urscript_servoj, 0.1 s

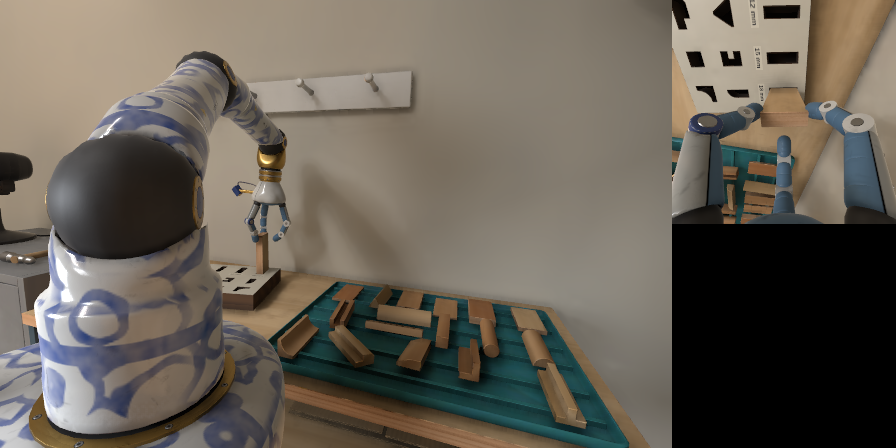R joints -33 55 -27 57 27 73 25, 627 229 141, -1 7 -100, 96 -29 -3, 48, tips 0 -35 146, 31 18 147, -22 13 144. Torso joints 586. Base. Camera -145 -261 314, 93 35 -15, 35 -93 3
servoj([-0.5718, 0.9560, -0.4716, 0.9888, 0.4737, 1.2724, 0.4377])
rq_move(169)
set_thumb([0.000, -0.035, 0.146])
set_index([0.031, 0.018, 0.147])
set_middle([-0.022, 0.013, 0.144])
set_torso([0.586])
set_base([0.000, 0.000, 0.0000])

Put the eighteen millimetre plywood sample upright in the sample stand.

servoj([-0.5710, 0.9599, -0.4693, 0.9983, 0.4751, 1.2592, 0.4331])
rq_move(196)
set_thumb([0.000, -0.029, 0.145])
set_index([0.024, 0.009, 0.144])
set_base([0.000, 0.000, -0.0002])
